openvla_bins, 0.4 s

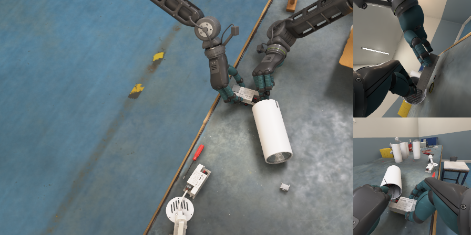R 197 -79 1541, 65 53 55, -32 84 -43, 34, tips 14 22 124, 23 71 125, 6 71 125, -10 43 56. L 269 -58 1513, 7 99 7, 65 -10 76, 0, tips 14 -40 125, 17 -49 125, 6 -45 66, -10 -42 58. Base. Camera 1352, -8 -49 -87

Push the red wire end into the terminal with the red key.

109 119 129 120 125 135 51 128 128 128 128 128 128 128 128 128 128 128 128 128 127 128 138 130 123 0 128 128 128 128 128 128 128 128 128 128 128 128 128 128 128
